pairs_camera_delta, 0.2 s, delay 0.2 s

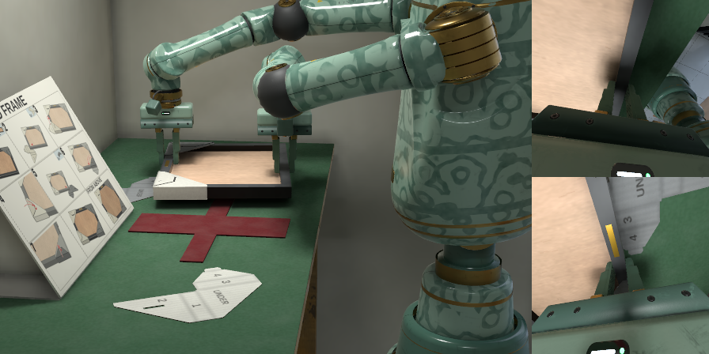R -212 -41 1942, 1 96 29, -100 1 -1, 20. L 39 -22 1857, 1 96 30, 100 -1 1, 20. Base. Camera 570, 0 -96 -29

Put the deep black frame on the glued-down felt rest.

R: position x=+0 y=-2 z=-2 rotation rx=+0.0 ry=-0.2 rz=+0.1 grip=-20 | L: position x=+1 y=-1 z=-1 rotation rx=+0.1 ry=+0.3 rz=+0.0 grip=-20 | base forward=-16 left=+81 turn_left=+6.4
